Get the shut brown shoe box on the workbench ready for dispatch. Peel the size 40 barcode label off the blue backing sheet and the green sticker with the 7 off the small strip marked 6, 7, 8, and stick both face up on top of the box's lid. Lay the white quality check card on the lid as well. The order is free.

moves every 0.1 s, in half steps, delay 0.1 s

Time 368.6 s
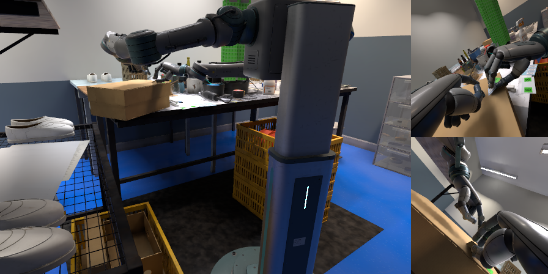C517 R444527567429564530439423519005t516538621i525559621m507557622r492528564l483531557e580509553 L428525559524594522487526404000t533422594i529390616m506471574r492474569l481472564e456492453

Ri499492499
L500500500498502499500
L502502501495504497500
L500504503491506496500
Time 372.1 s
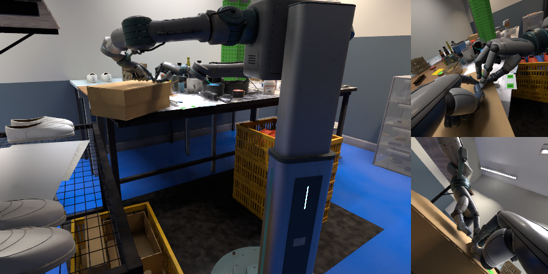C517 R444526567429564531439423519002t515537621i524552620m506557622r492528564l483531557e580509553 L432532558536593501476510404000t533422594i529388615m506471574r492474569l481472564e451482463

R500500500
R503500500 Li498505502
R504500498 Li498504502
R504500498t502504498
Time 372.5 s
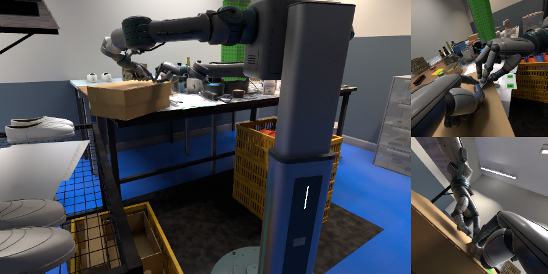C517 R445526567429564531439423519002t516537622i524552620m506557622r492528564l483531557e580509553 L432532558536593501476510404000t533422594i529389615m506471574r492474569l481472564e451482463

R504500498 Li497505502
R504500498 Li497504501
R506500499
R506500499t500503499 Li498505502
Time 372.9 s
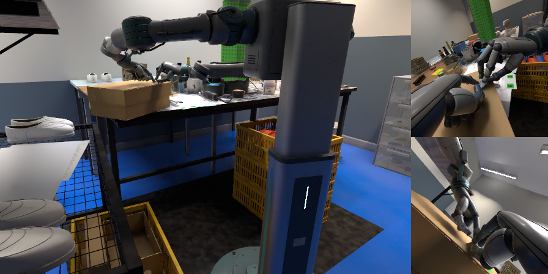C517 R445526566429564530439423519001t517538621i524552620m506557622r492528564l483531557e581509554 L432532558536593501475510404000t533422594i529389615m506471574r492474569l481472564e451482463

R506502499 Li498505502
R506502499 L498508499i498506502
R506500499 Li498505502
R507500497t499497500i500502500m500503500r500500503l500500502 L500506500i498505502
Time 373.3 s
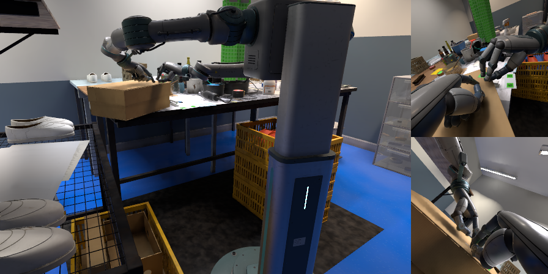C517 R447526566429564530439423519000t517540620i524552620m506557622r492528564l483531557e582510555 L432532558536593500475509404000t533422594i528390615m506471574r492474569l481472564e451482463

R508500496t499495501i500505501m500504500r500499505l500500506 L501508498i498506502
R507500497t499494501i500507502r499502509l500499507 Li498505502
Rt499496501i500507501r499501506l500501508
Ri500505501r499501504l500501504 L498508499i499506503
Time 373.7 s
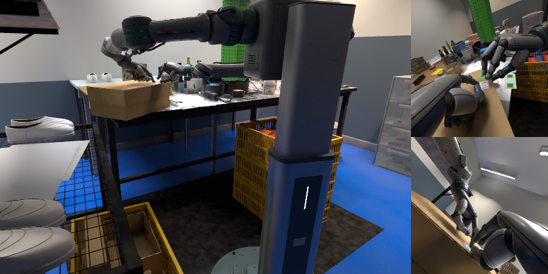C517 R449526565429564531439423519010t516535621i524558622m506561622r492529572l482530564e584510556 L432533558535593500475510404000t533422594i528390615m506471574r492474569l481472564e451482463

Rr500501503l500501503
Rr500501503l500501502 Li499505502
R503498500t500497500i500503500m500502500r500501503l500501502
R519490494r500501503l500501502e519504511 L501506498
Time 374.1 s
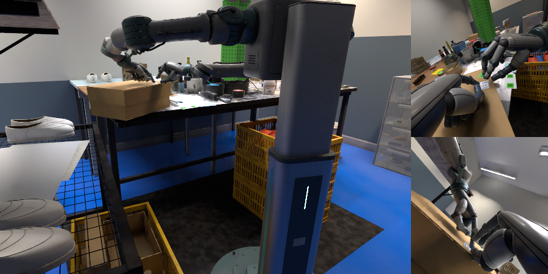C517 R449526565429564531439423519012t515534621i524561623m506561622r492530575l482531566e584510556 L432533558536593501476510404000t533422594i529390616m506471574r492474569l481472564e451482463

R539484491t500496500i500505500m500504500l500501504e537506521 L501500498i498504502
R563482498499506504500e556514525 L501496498
R581482511501512508500t500497500i500504500m500504500e571524521 L502494497
R591484520504518512500e580534512 L506494492
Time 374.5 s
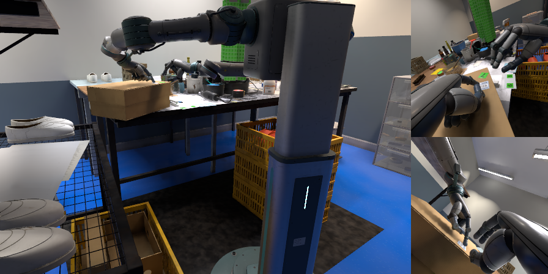C517 R459523564429562533441422521021t515530621i524566623m506565623r492531578l482532570e592512560 L432532558535594500475509404000t533422594i528391616m506471574r492474569l481472564e451482463

R591488523504520515500t500497500i500503500m500503500e578536504 L508496489i500503501
R591492528503520517500e578536497 L510498490i501500500
R590494529503520517500t500498500e576534490 L509500491i501499499
R587498532507524515500e568530484 L506502495i501497498
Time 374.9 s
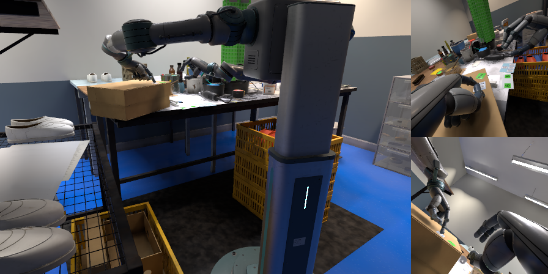C517 R482519571428552545455415527027t515527621i524569623m506569623r492531578l482532570e613521561 L434531555535594499475508403000t533422594i528393617m506471574r492474569l481472564e452484460

R583500532509528511500e557528482 L504504498i501497498
R580502532509530511500e551526477 L501506498
R579504534510532510500e545526475 L498506499
R578504535510532510500e542522476 Li500501501
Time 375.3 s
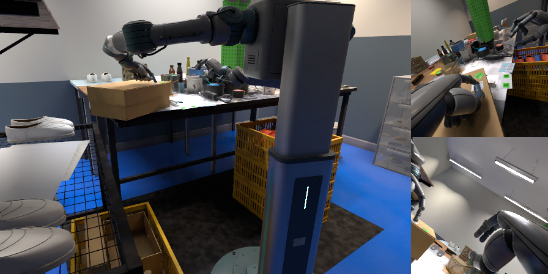C517 R500519578436543563469410530027t515527621i524569623m506569623r492531578l482532570e625526557 L435532555535594499475508403000t533422594i529390615m506471574r492474569l481472564e453485459

R575504536510532510500e537518475 L500504500
R561504528509526509500e527514480
R542504520508518506500e518510486 Li499500500
R519502511505510503500
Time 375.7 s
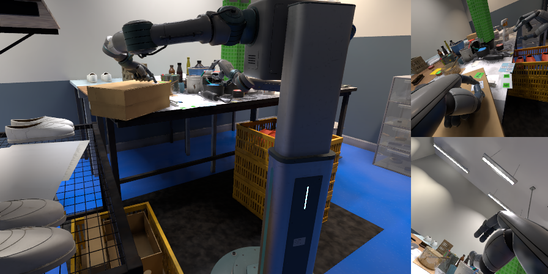C517 R513519585446535576480406529027t515527621i524569623m506569623r492531578l482532570e632529553 L435532555535594499475509404000t533422594i529390616m506471574r492474569l481472564e453485459

hold
R499502502
hold
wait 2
Li499501501
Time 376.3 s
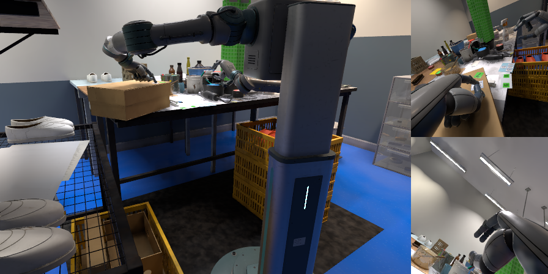C517 R514519585447534578481406528027t515527621i524569623m506569623r492531578l482532570e632529552 L435532555535594499475509404000t533422594i529389615m506471574r492474569l481472564e453485459

R500500500 L500506500
hold
L500506500i499502501
L499508502
hold
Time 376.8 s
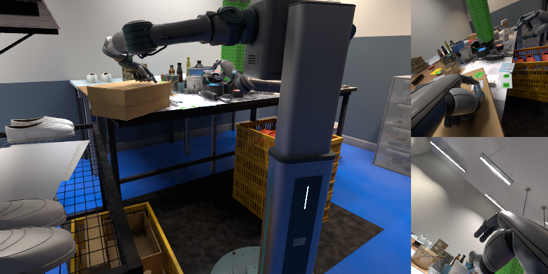C517 R514519585447534578481406528027t515527621i524569623m506569623r492531578l482532570e632529552 L435533555535594500475509404000t533422594i530388615m506471574r492474569l481472564e453485459

hold
L502508501
hold
L500508500i498503501
hold
L500510500i497503501
Li497503501
hold
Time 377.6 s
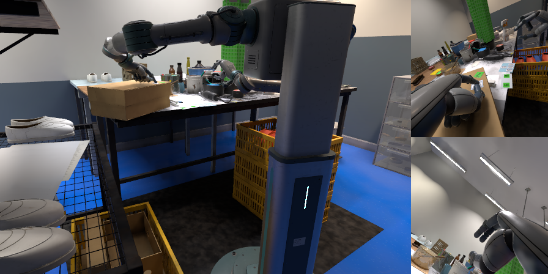C517 R514519585447534578481406528027t515527621i524569623m506569623r492531578l482532570e632529552 L435533555536593501475510404000t533422594i530388614m506471574r492474569l481472564e453485459

Li497504501
Li497504502
hold
L500494500i497503501
L500476500i496505502
L500448510498498503500i497505502
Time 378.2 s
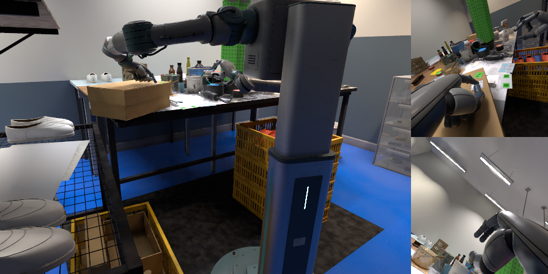C517 R514519585447534578481406528027t515527621i524569623m506569623r492531578l482532570e632529552 L435531555535594500475509404000t533422594i527391615m506471574r492474569l481472564e453485459

L501422520501496506500i501500501
L502414528503496507500i502498500
L502416538503494510500i503497499
L500416544505494511500
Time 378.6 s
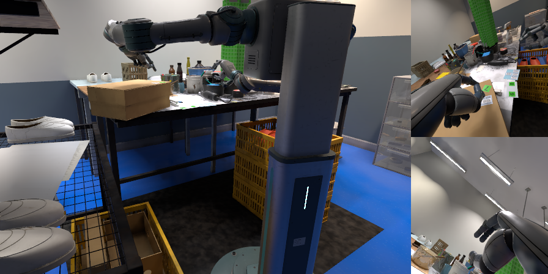C517 R514519585447534578481406528027t515527621i524569623m506569623r492531578l482532570e632529552 L435513561530595502478509403000t533422594i528390616m506471574r492474569l481472564e452482462

L502418546506494512500
L502418546506492512500
L502418546506492512500
L500418544506492512500
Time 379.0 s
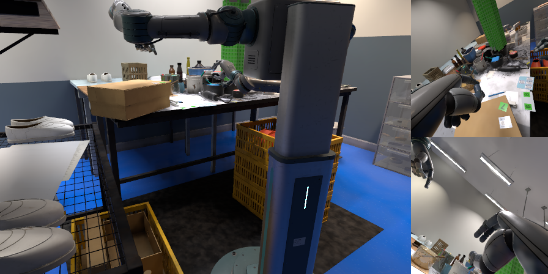C517 R514519585447534578481406528027t515527621i524569623m506569623r492531578l482532570e632529552 L435495571522597508482512402000t533422594i529390616m506471574r492474569l481472564e450475468

L500420544506492512500
L502418546506494512500
L502416546505494511500
L502428538506494509500
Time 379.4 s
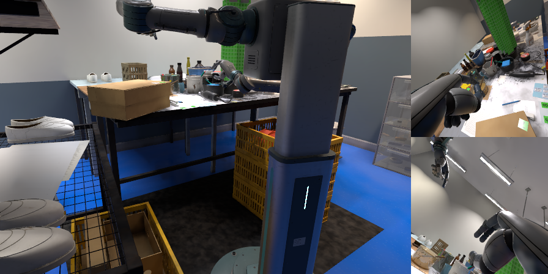C517 R514519585447534578481406528027t515527621i524569623m506569623r492531578l482532570e632529552 L435477581513598513486514402000t533422594i529390616m506471574r492474569l481472564e449465476

L502448528504494508500
L500470517
L498488506
L500498500502500501500
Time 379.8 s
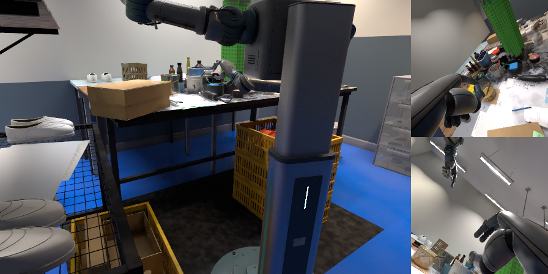C517 R514519585447534578481406528027t515527621i524569623m506569623r492531578l482532570e632529552 L435469585509598515488516402000t533422594i529390616m506471574r492474569l481472564e450460480

L500500500
hold
R500504500 L500504500
R500512500e500512500 L500514500e500512500
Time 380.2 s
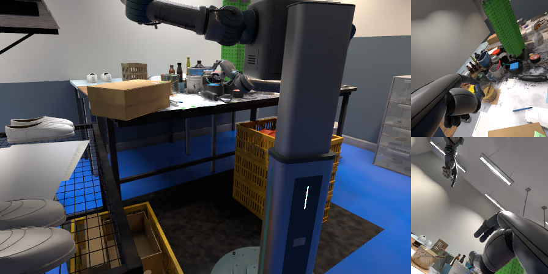C517 R514520585447534578481406528027t515527621i524569623m506569623r492531578l482532570e632529552 L435469586509598515488516402000t533422594i529390616m506471574r492474569l481472564e450460479

R500524500e500526500 L500526500e500526500
R500536500e500536500 L500536500e500536500
R500544500e500540500 L500544500e500540500
R500554500e501544498 L500552500e500546497
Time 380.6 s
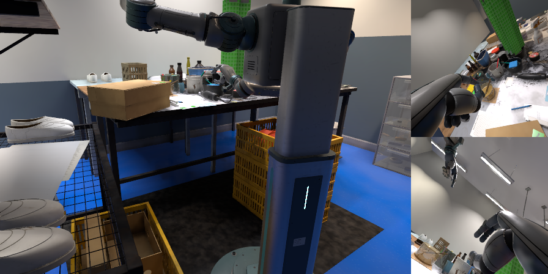C517 R514527585447534578481406528027t515527621i524569623m506569623r492531578l482532570e632536552 L435477585509598515488516402000t533422594i529390616m506471574r492474569l481472564e450467479

R500548500e500542500 L500548500e498546499
R500542500e500540500 L498542499e500542500
R500540500e500540500 L498540499e500540500
R500542500e500542500 L500542500e500540500
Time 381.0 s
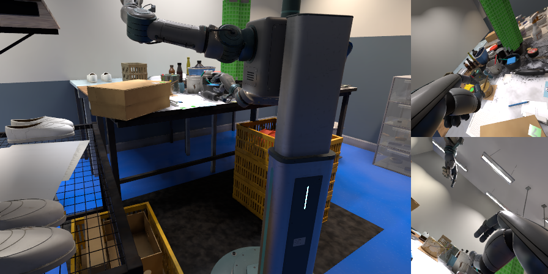C517 R514537585447534578481406528027t515527621i524569623m506569623r492531578l482532570e632545552 L435487585509598515488516402000t533422594i529390616m506471574r492474569l481472564e450477479

R500540500e500542500 L502540501e500540500
R500542500e500542500 L500542500e500542500
R500542500e500542500 L500542500e500542500
R500542500e500542500 L500542500e499542502
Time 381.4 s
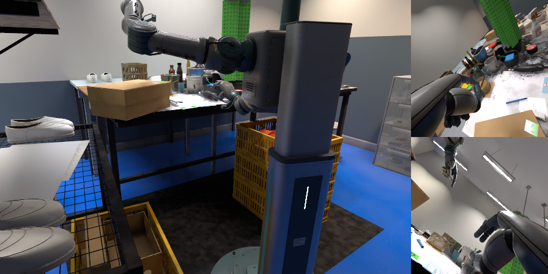C517 R514545585447534578481406528027t515527621i524569623m506569623r492531578l482532570e632552552 L435495585509598515488516402000t533422594i529390616m506471574r492474569l481472564e450484479

R500540500e500542500 L500540500e500540503
R500540500e500542500 L500540500e500542500
R500540500e500540500 L500540500e500540500
R500540500e500540500 L500542500e500540500
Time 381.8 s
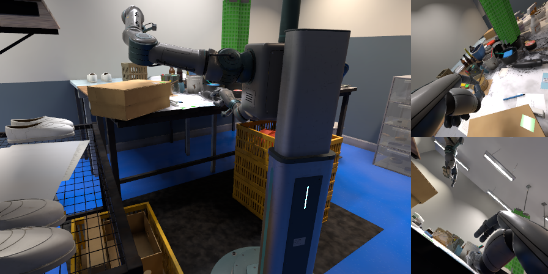C517 R514555585447534578481406528027t515527621i524569623m506569623r492531578l482532570e632564552 L435505585509598515488516402000t533422594i529390616m506471574r492474569l481472564e450495479

R500540500e500540500 L500540500e500540500
R500534500e500540500 L500534500e500538503
R500524500e499536502 L500524500e501532506
R500512500e499520502 L500512500
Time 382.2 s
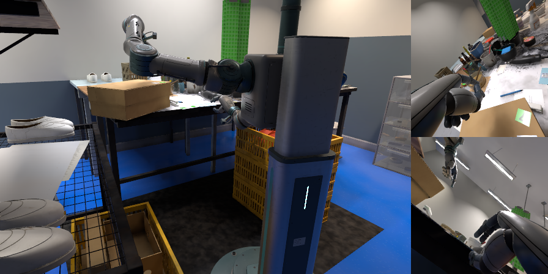C517 R514563585447534578481406529027t515527621i524569623m506569623r492531578l482532570e632572552 L435513585509598515488516402000t533422594i529390616m506471574r492474569l481472564e450503479

hold
hold
hold
hold
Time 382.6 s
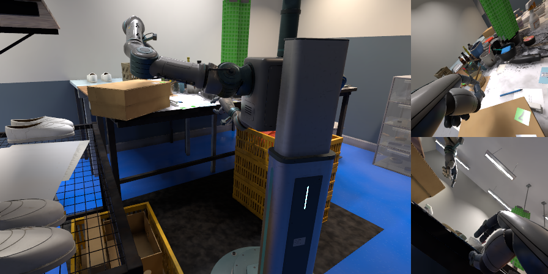C517 R514563585447534578481406528027t515527621i524569623m506569623r492531578l482532570e632573552 L435513585509598515488516402000t533422594i529390616m506471574r492474569l481472564e450504479

R493502510
R489502519
R485502524
R484500523i500501500
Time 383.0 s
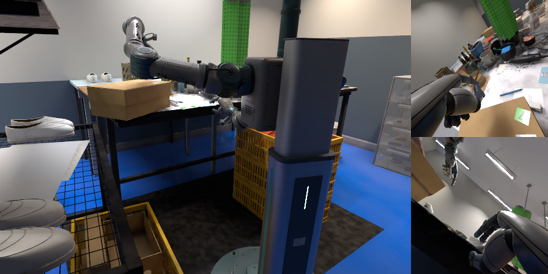C517 R512563589447534578481406528027t515527621i524569623m506569623r492531578l482532570e630572554 L435513585509598515488516402000t533422594i529390616m506471574r492474569l481472564e450504479

R486500520t500505499i500499500m500498499r500500499
R490502517t500502500i500497500m500497500
R493502510t500505499i500498500m500498500
R495502507t501511497i499495499m500495499r500499496l501499497
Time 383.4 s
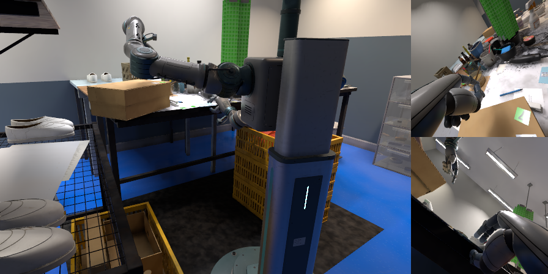C517 R510563592447534578481406528023t515529621i524568623m506567622r492531578l482532570e628571555 L435513585509598515488516402000t533422594i529390616m506471574r492474569l481472564e450504479

R498500503t500501500i500499500m500499500r500500499l501500500
Rt501507498i500496499m500496499r500500497l501500498
Rt500495502i500503501m500501501r500501501l500501502
Rt500503500i500499500m500498500r500500499l501500500
Rt499497502i500499501m500499501r500500502l500500502
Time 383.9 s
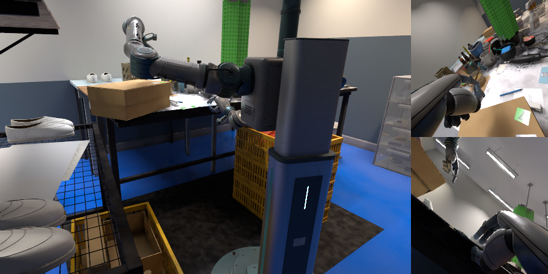C517 R509563593447534578481406528016t516534621i523566623m506564622r492531577l482532569e627571555 L435513585509598515488516402000t533422594i529390616m506471574r492474569l481472564e450504479

Ri500496500l500500502
Rt500500501i500499500
Rt501510497i500495499m500495498r500499497l501500498
Rt500501500i500499500m500499500r500500499l501500500
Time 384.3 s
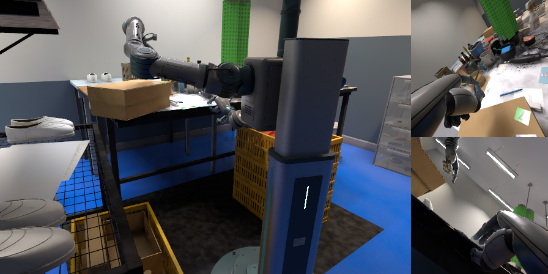C517 R509563593447534578481406528012t515535621i523563623m506562622r492531578l482532570e627571555 L435513585509598515488516402000t533422594i529390616m506471574r492474569l481472564e450504479

Rt501506498i500496499m500497499r500500498l501500499
Rt499499502i500498500m500498501r499501501l500501502
Rm500497501
Rt499500502m500497501
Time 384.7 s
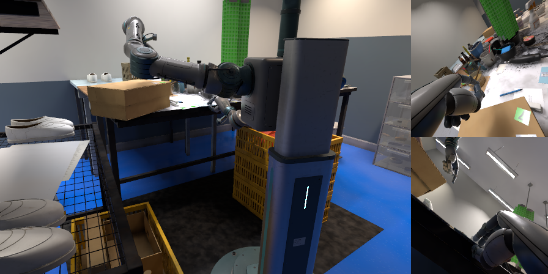C517 R509563593447534578481406528005t515539621i523559622m506559622r491531578l482532570e627571555 L435513585509598515488516402000t533422594i529390616m506471574r492474569l481472564e450504479

Rt500503500i500498499m500496500l500500501
Rt500504500i500496499m500495500
Rt500505500i500498500m500495500
Rt500499500i500502501m500501500
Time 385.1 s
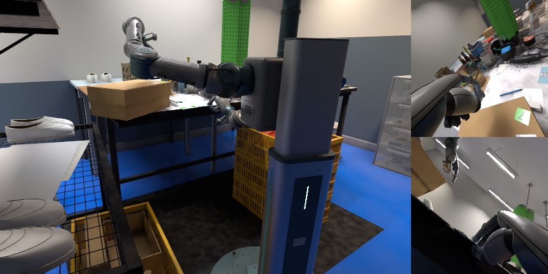C517 R509563593447534578481406528001t515540622i523556621m507555624r491532578l481532571e627571555 L435513585509598515488516402000t533422594i529390616m506471574r492474569l481472564e450504479

Ri500501500m500501499
Ri500497499
Ri500497499
Ri500502501
hold
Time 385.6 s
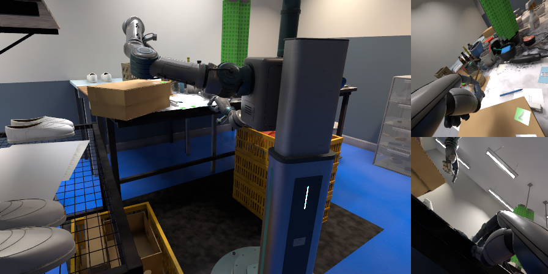C517 R509563593447534578481406528004t515539622i523559622m507556623r491532578l481532571e627571555 L435513585509598515488516402000t533422594i529390616m506471574r492474569l481472564e450504479

hold
Ri500497499
hold
hold
Ri500503501
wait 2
Rt501507498i500502500m500497499l501500500
Rt502514494i499497499m499493497r501499496l501499497
Rt500502500i500496499m500497500r500500499l501500500
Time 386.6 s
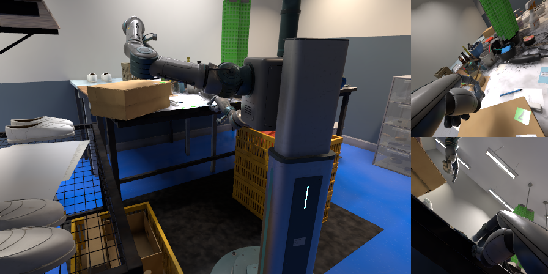C517 R509563593447534578481406528002t515541622i523559622m507555623r491532578l481532570e627571555 L435513585509598515488516402000t533422594i529390616m506471574r492474569l481472564e450504479

Rt500497501m500501500
Rt500502499i500503501m500498499r500500501
Rt501512494i499500500m499495497r500499497l501500498
Rt502520491i499496499m499491496r500499496l502499496
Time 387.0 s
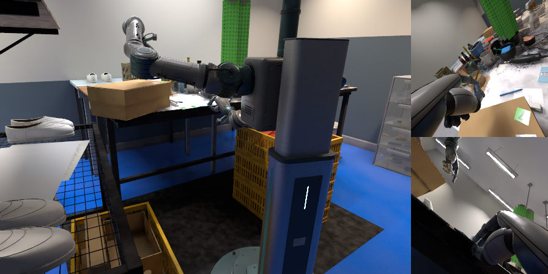C517 R509563593447534578481406528000t515542621i523558622m506555623r491531577l482532570e627571555 L435513585509598515488516402000t533422594i529390616m506471574r492474569l481472564e450504479

Rt503518491i499493498m499490495r500499496
Ri499493498m499489495r500499496l502500496
Rt502517492r500499496l501499496
Rr500499496
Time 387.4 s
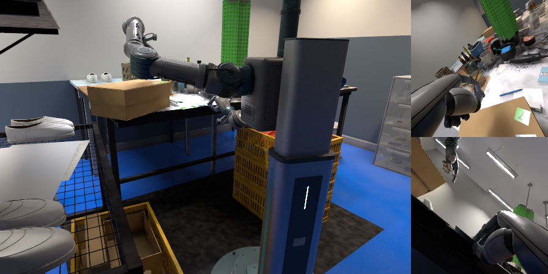C517 R509563593447534578481406528000t516544620i523557622m506555622r492530574l483531565e627571555 L435513585509598515488516402000t533422594i529390616m506471574r492474569l481472564e450504479

Rr500499496l501499496
Rr500499496
hold
R500498500498500499500r500499496l500500498
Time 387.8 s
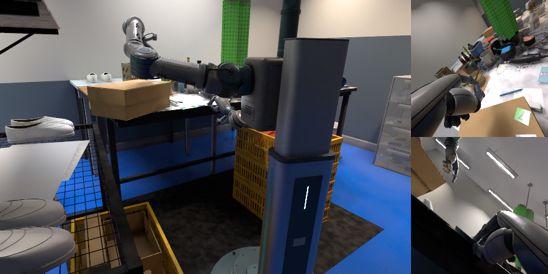C517 R509563593447534578481406528000t515544621i523557622m506555623r492529569l484530560e627571555 L435513585509598515488516402000t533422594i529390616m506471574r492474569l481472564e450504479

R501482498497500498500
R500462500495500497500r500500496e499496504
R491442509489498492500r500500496l500501499e492488514
R481428521484496488500e480472528
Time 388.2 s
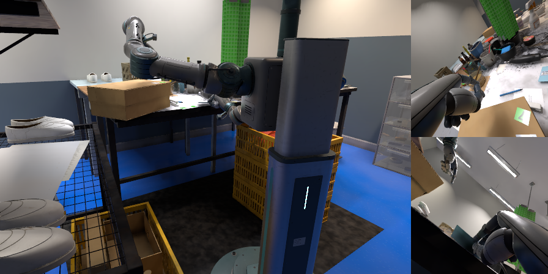C517 R509556593448540576477408532000t515545620i523557622m506554622r492528566l483530558e627569557 L435513585509598515488516402000t533422594i529390616m506471574r492474569l481472564e450504479

R468430531480494486500e468460538
R458440542479492485500e461452541
R450454550484490488500e457452536
R444474556489490492500e457460526
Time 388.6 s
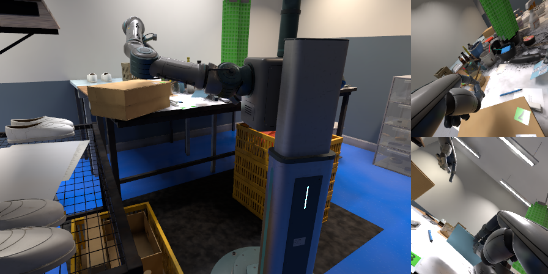C517 R500544602449554566466416543000t515545620i523557622m506554622r492528565l483531557e618559565 L435513585509598515488516402000t533422594i529390616m506471574r492474569l481472564e450504479

R441488559492490494500e453464518
R442494562492492494500e452466513
R442496562492492494500e449466510
R441498563493492495500e447464506
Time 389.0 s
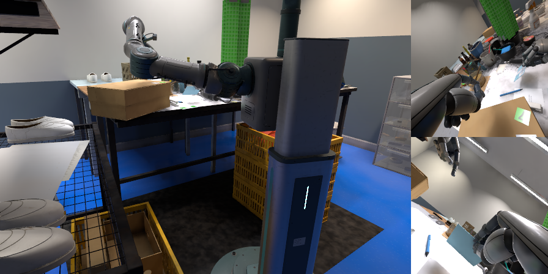C517 R486542615448561559459421546000t515545620i523557622m506554622r492528565l483531557e607552568 L435513585509598515488516402000t533422594i529390616m506471574r492474569l481472564e450504479

R442504562493492495500e443464501
R440512560493492495500e439464496
R443522560495492497500e435468488
R446530560495494497500e429468479
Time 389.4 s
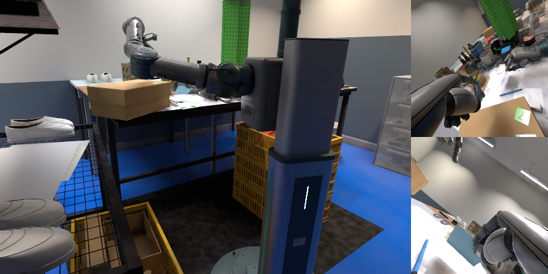C517 R473544627447566553453425546000t515545620i523557622m506554622r492528565l483531557e594544568 L435513585509598515488516402000t533422594i529390616m506471574r492474569l481472564e450504479

R449538555496494495500t502515493i499492498m500489495r500501498l501500500e425466471
R456542545496494495500
R471536531
R487528515497500498500
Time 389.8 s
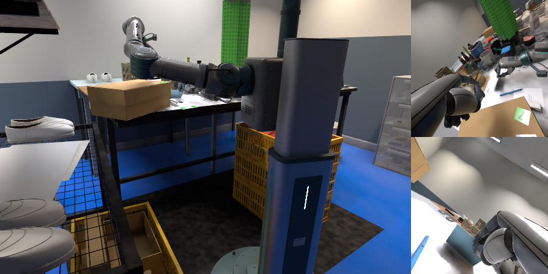C517 R464551637447569549449427547000t516545620i523557622m508554623r492529564l483531556e578536561 L435513585509598515488516402000t533422594i529390616m506471574r492474569l481472564e450504479

R497528508496502495500
R500528503496500495500
R502524501
R500518500497500498500t501517491i499495498
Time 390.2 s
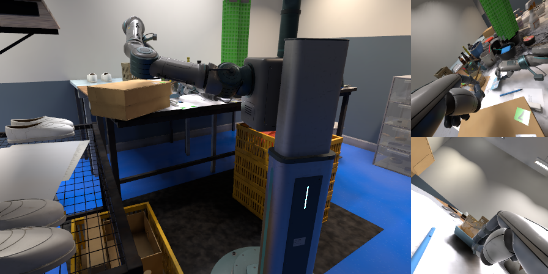C517 R463556637448571548447430548000t516543621i523556621m508554623r492529564l483531556e575534559 L435513585509598515488516402000t533422594i529390616m506471574r492474569l481472564e450504479

R500512500
hold
hold
hold
